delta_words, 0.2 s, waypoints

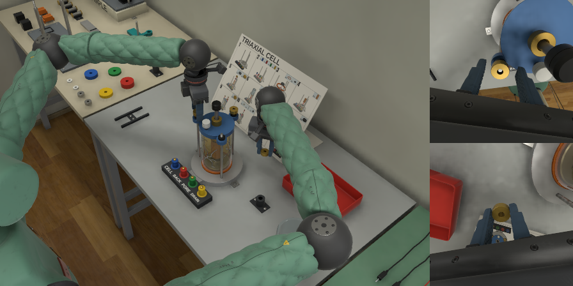R 157 1052 1017, 0 100 -1, -95 0 33, 26. L -59 922 1064, 0 100 0, 26 0 -96, 48. Base. Camera 1151, 0 71 71, 100 1 0

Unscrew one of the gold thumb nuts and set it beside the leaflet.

R right 1 down 47 cw 1 close 26 L right 0 B500500500
